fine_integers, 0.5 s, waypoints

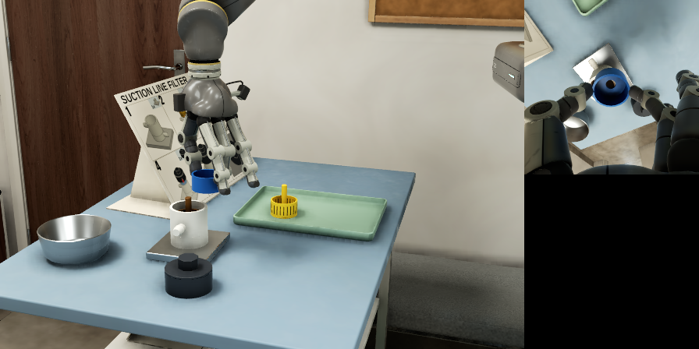R 710 107 1011, -1 1 -100, -70 71 2, 53, tips 0 -40 176, 30 101 174, 0 36 178, -30 96 176. Base. Camera 495 1315 1394, 9 -95 -31, -100 -9 1
70973,10740,101127,11848,-29037,-251,5319,0,-4012,17597,3034,10114,17387,0,3637,17808,-3034,9554,17595,0,0,0

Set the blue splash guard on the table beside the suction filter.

62313,7500,93577,9574,-29780,-336,3807,0,-3409,17497,3034,9948,17470,0,2671,17608,-3034,9458,17593,14,0,0
